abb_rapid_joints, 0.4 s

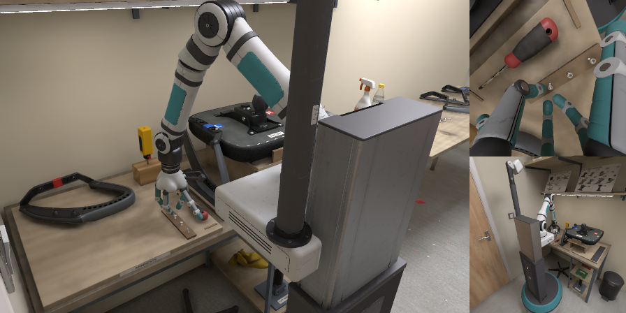R joints -21 43 115 0 22 -69, 488 169 67, 0 0 -100, -1 100 0, 20, tips 0 -18 147, 113 -37 129, 10 14 146, -11 15 146, -111 -36 131. Torso joints 738. Base. Camera -438 608 791, 71 -53 -46, -59 -81 2
MoveAbsJ [-21.4,42.6,115.0,0.0,22.4,-69.1], vmax, fine, tool0;
g_MoveTo 19.6;
Set_thumb [0.0,-17.6,146.7];
Set_index [113.0,-36.6,129.0];
Set_middle [10.1,14.5,146.4];
Set_ring [-10.8,14.6,146.4];
Set_little [-111.4,-36.1,130.6];
Set_torso [737.8];
Set_base [0.0,0.0,0.0];

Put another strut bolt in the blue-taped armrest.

MoveAbsJ [-21.7,45.5,114.8,0.0,19.7,-68.2], vmax, fine, tool0;
g_MoveTo 19.5;
Set_thumb [0.0,-17.5,146.7];
Set_index [113.3,-36.7,128.7];
Set_middle [9.7,14.0,146.4];
Set_ring [-10.9,14.4,146.3];
Set_little [-113.3,-36.6,128.7];
Set_base [0.0,-0.1,0.0];
